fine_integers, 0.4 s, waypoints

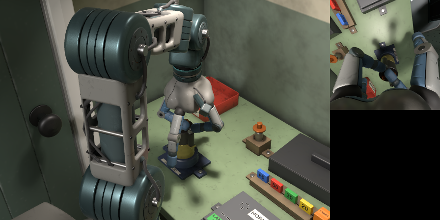R 479 97 105, 0 0 -100, -44 90 0, 4, tips 0 -11 127, 98 0 155, 0 12 127, -97 0 156. Camera -17 -542 767, 45 67 -59, 80 -60 -7
47930,9711,10540,-7049,30604,-17,373,0,-1112,12737,9760,0,15524,0,1161,12731,-9687,0,15624

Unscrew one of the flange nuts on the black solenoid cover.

48045,9711,10434,-15700,27215,-14,0,0,-717,12436,9718,0,15543,0,564,12233,-9675,0,15633
